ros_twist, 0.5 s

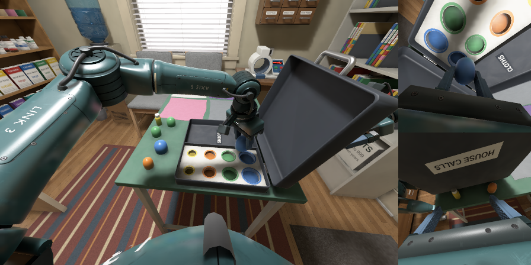R 479 -358 138, 1 77 -63, 100 -1 0, 110. L 466 -112 94, 14 -22 -97, 84 55 0, 44. Base. Head 6 40. Camera 114 8 420, 76 7 -65, 10 -100 0

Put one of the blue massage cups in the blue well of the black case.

right_twist: {linear: {x: 0.000, y: 0.000, z: 0.000}, angular: {x: 0.00, y: 0.00, z: 0.00}}
right_gripper: {position: 0.110}
left_twist: {linear: {x: -0.017, y: -0.053, z: -0.056}, angular: {x: 0.00, y: 0.01, z: -0.11}}
left_gripper: {position: 0.043}
cmd_vel: {linear: {x: 0.000, y: 0.000}, angular: {z: 0.000}}
head: {pan: 0.00, tilt: 0.00}
